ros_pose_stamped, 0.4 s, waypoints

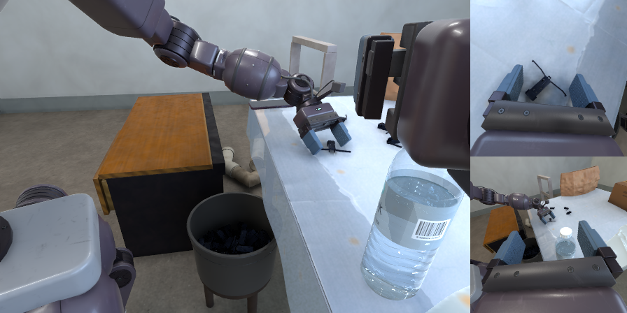R 499 -287 851, 65 76 -7, 76 -64 5, 94. L 771 73 574, 2 -82 -58, -100 -3 0, 82. Camera 294 -391 889, 37 79 -49, 90 -43 -2
right_pose: {position: {x: 0.4987, y: -0.2866, z: 0.8511}, orientation: {x: -0.656, y: -0.323, z: -0.626, w: 0.271}}
right_gripper: {position: 0.0940}
left_pose: {position: {x: 0.7707, y: 0.0725, z: 0.5743}, orientation: {x: 0.636, y: -0.619, z: 0.331, w: 0.320}}
left_gripper: {position: 0.0820}

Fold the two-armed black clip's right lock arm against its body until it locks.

right_pose: {position: {x: 0.4987, y: -0.2866, z: 0.8510}, orientation: {x: -0.656, y: -0.323, z: -0.626, w: 0.271}}
left_pose: {position: {x: 0.7710, y: 0.0730, z: 0.5767}, orientation: {x: 0.636, y: -0.623, z: 0.326, w: 0.319}}
left_gripper: {position: 0.0720}
